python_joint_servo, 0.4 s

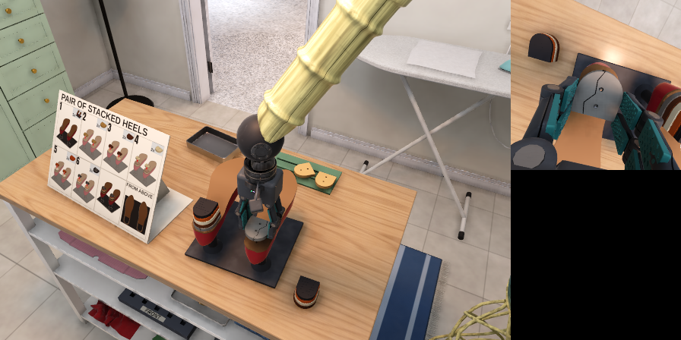R joints 143 -8 11 108 -1 -33 115, 699 -70 1035, 1 0 -100, 98 -19 1, 55. Torso joints 709. Base. Camera 582 482 1693, 16 -73 -67, -98 -21 -1
arm.servo_j([2.493, -0.140, 0.191, 1.892, -0.010, -0.581, 2.011])
arm.gripper.move(0.055)
torso.move(0.709)
base.move(0.000, 0.000, 0.000)

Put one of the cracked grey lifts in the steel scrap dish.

arm.servo_j([2.551, -0.109, 0.194, 1.873, -0.031, -0.671, 1.981])
arm.gripper.move(0.049)
